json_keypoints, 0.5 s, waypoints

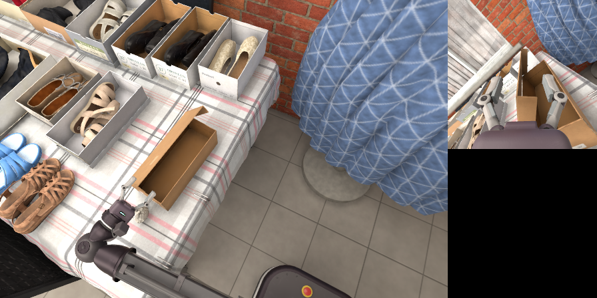R 185 687 213, 98 -18 12, -7 -78 -63, 55. Camera 100 374 883, 38 23 -90, 46 -89 -3
{"arm": {"points": [67.8, 708.6, 198.0, 187.4, 715.7, 236.0, 182.4, 657.6, 189.1]}}

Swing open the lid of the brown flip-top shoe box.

{"arm": {"points": [70.9, 713.1, 182.9, 192.8, 740.5, 196.6, 188.0, 684.5, 147.2]}}
